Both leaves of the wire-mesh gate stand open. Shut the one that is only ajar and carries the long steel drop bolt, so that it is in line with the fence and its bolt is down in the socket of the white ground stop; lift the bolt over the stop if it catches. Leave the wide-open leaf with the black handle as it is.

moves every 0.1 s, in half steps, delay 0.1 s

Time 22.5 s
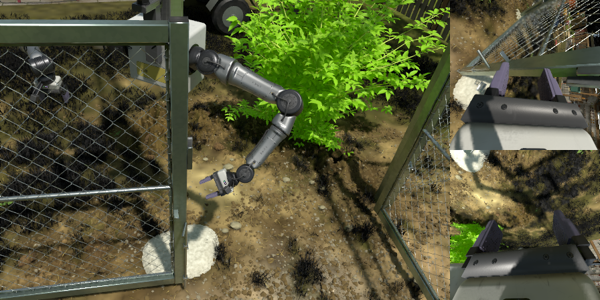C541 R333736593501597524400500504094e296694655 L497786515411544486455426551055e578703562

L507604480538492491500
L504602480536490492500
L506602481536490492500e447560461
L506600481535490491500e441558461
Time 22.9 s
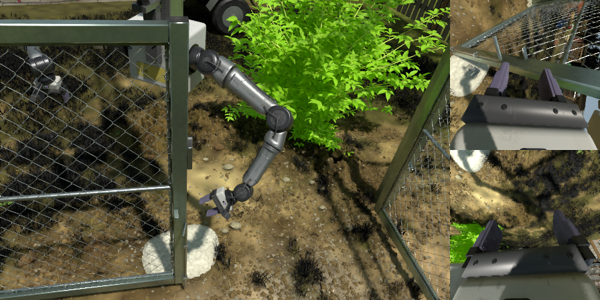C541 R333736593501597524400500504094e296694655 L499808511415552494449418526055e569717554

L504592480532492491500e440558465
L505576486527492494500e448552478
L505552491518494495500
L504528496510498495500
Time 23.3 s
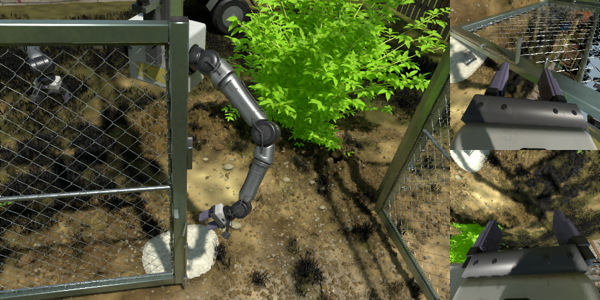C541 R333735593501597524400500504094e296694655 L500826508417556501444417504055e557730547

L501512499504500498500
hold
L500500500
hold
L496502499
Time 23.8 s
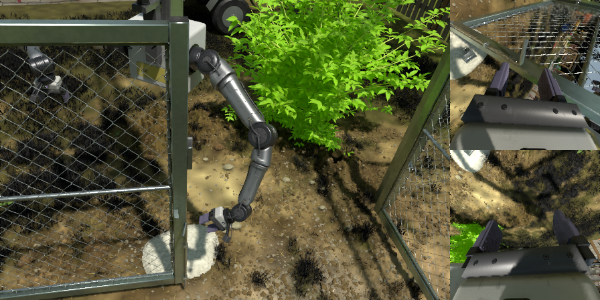C541 R333736593501597524400500504094e296694655 L500828507418557503443418502055e554732546

L487510499
L473520500
L458530503
L446538503499498499500
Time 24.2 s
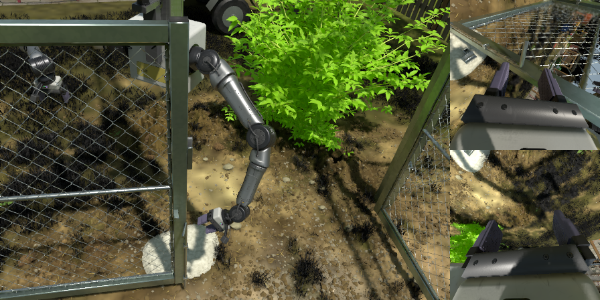C541 R334736593501597524400500504094e296694655 L497830507418557503443418502055e552734545

L439544502
L439544502
L443542501
L452536500500500500460
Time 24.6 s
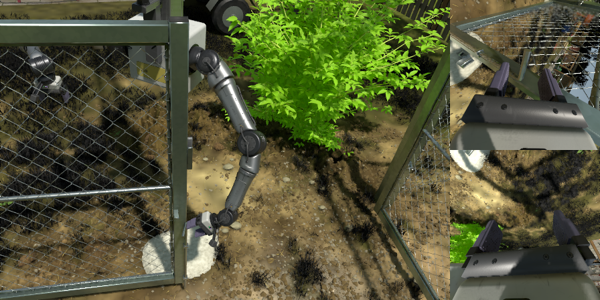C541 R333736593501597524400500504094e296694655 L485839508418557502443418502055e543743545

L459530501500500500460
L469522502500500500460
L480514501
L490506499499498499460
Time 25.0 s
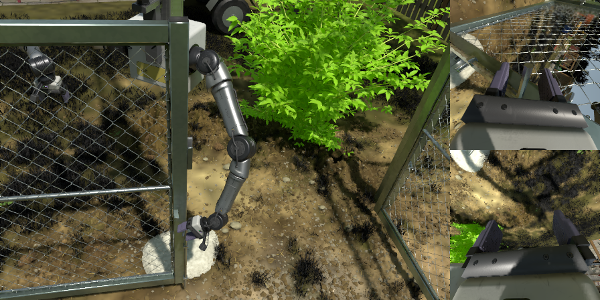C541 R333736593501597524400500504094e296694655 L476846508418557502443418502051e534750545

L496502499499498499460
L500500500500500500467
hold
L500494500
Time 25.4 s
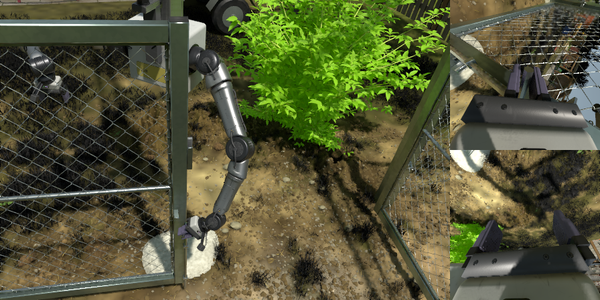C541 R333736593501597524400500504094e296694655 L475847508418558501442418502015e533750545

L500482500
L500462500
L501444499
L500442497e537448482
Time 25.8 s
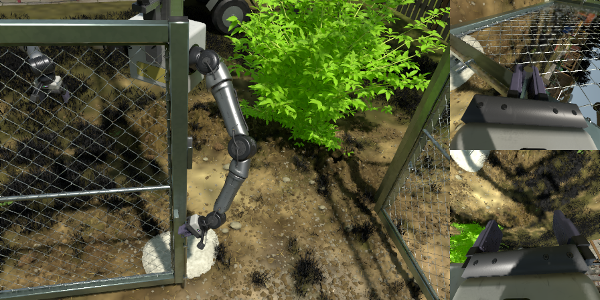C541 R333736593501597524400500504094e296694655 L475843508418558501442418504014e536747544

L503450497
L503468497
L503484497
hold
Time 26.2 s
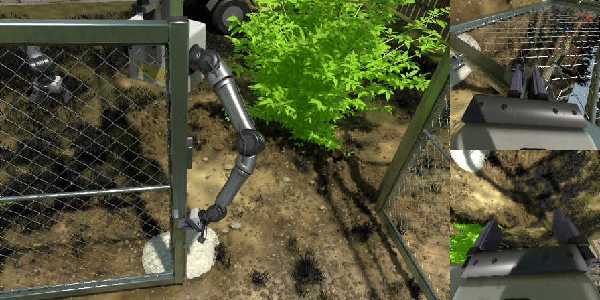C541 R333735593501597524400500504094e296694655 L475834508418558501442418504014e543739542

hold
L501498499
L500498503
L499498510
L497498527504496501500
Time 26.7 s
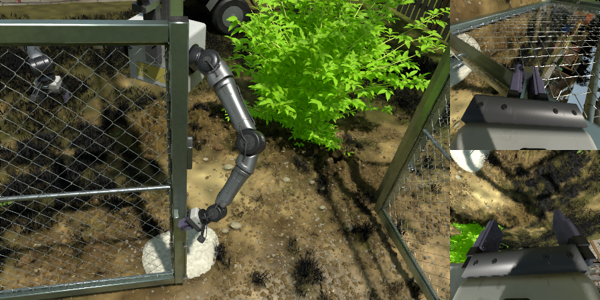C541 R333736593501597524400500504094e296694655 L475833508418558501443418504013e543739542

L493500547504494501500
L488500567506492500500
L485500580506492500500
L484500585506492500500
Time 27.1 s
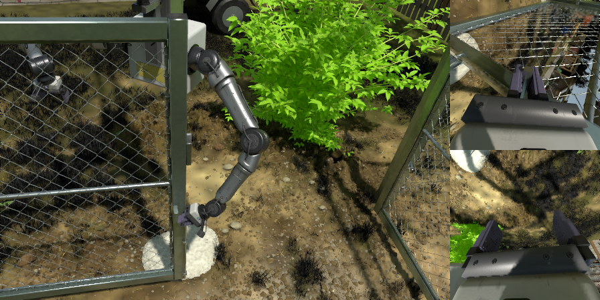C541 R333736593501597524400500504094e296694655 L473833516418557499443418502014e547739545

L482498586506492500500
L482498583506492500500
L482498580506494500500
L482498578507494501500
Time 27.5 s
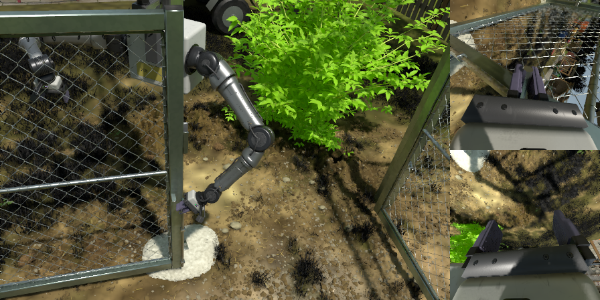C541 R333736593501597524400500504094e296694655 L470833533418558493442418499014e555743555

L483498570507494501500
L485498562
L487498550506496500500
L490498539506496500500
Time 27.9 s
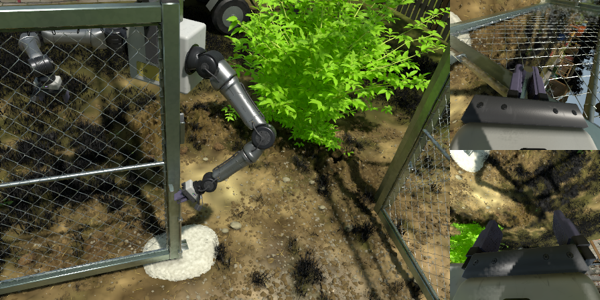C541 R333736593501597524400500504094e296694655 L466833548419557490443418497014e559748567

L492498530
L494498522506498500500
L498496511506498500500
L500496503
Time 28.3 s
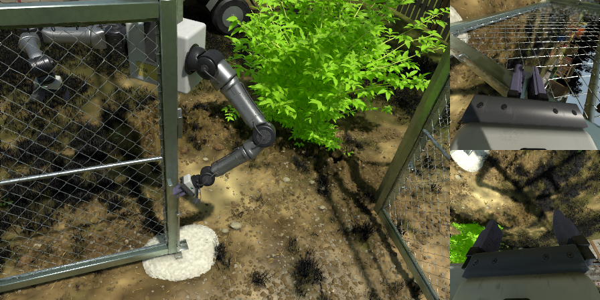C541 R333736594501597524400500504094e296694655 L463833556419557489443418495014e560752574

L500496506
L499498507
hold
hold
L500504506
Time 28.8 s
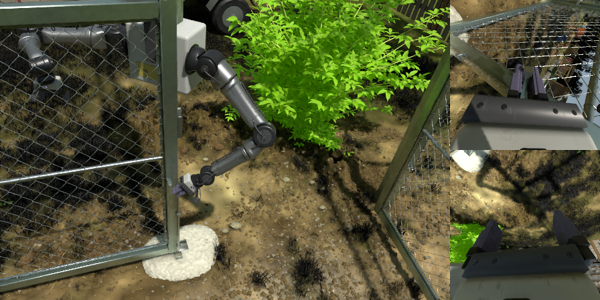C541 R333736593501597524400500504094e296694655 L463833556419558489442418495014e560752574

L499512507
L499522507
L499530507
L499536507
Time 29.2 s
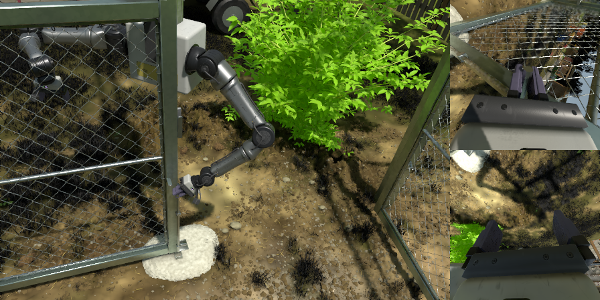C541 R334736593501597524400500504094e296694655 L463835556419558489443418495014e559753574

L499538507
L499538507
L499536507
L499526507
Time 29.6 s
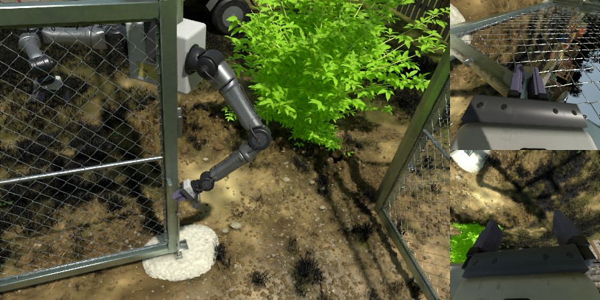C541 R333736593501597524400500504094e296694655 L463843556419557489443418495014e555757575

L499516507
L499508507
hold
hold
L500510506506496500531
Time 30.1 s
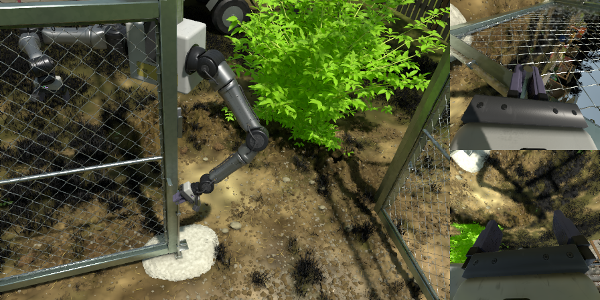C541 R334736593501597524400500504094e296694655 L463846556419557489443418495014e553759576

hold
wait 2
L500508506
L501500501
L511492499500500500500
